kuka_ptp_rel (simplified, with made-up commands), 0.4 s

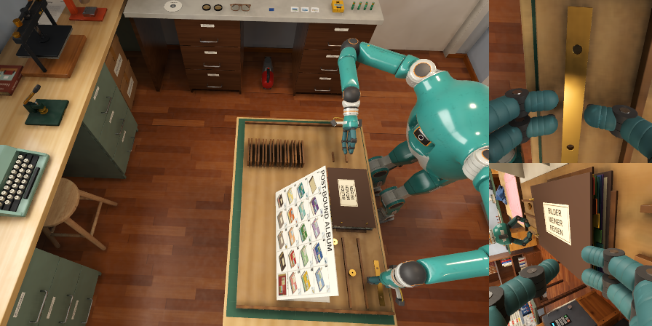R joints 91 72 -57 125 -87 33 -5, 476 3 913, 20 84 -51, -14 -49 -86, 20, tips 0 -19 145, 12 18 147, -12 18 146. L joints 120 95 -105 79 -71 75 -10, 527 518 820, 0 -1 -100, 97 -26 1, 20, tips 0 20 129, 12 -18 130, -12 -18 131. Torso joints 347. Base. Camera 1051 547 2002, -10 -47 -88, -98 21 0

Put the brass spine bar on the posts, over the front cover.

R: PTP_REL {A1 0.06, A2 -0.12, A3 -0.04, A4 -0.12, A5 -0.01, A6 0.07, A7 0.01}
R: GRIP(20.0)
L: PTP_REL {A1 -1.76, A2 -0.62, A3 -0.26, A4 -0.15, A5 0.25, A6 -2.02, A7 -0.13}
L: GRIP(20.5)
L: SET_index({index_x 0.0, index_y -0.7, index_z 1.2})
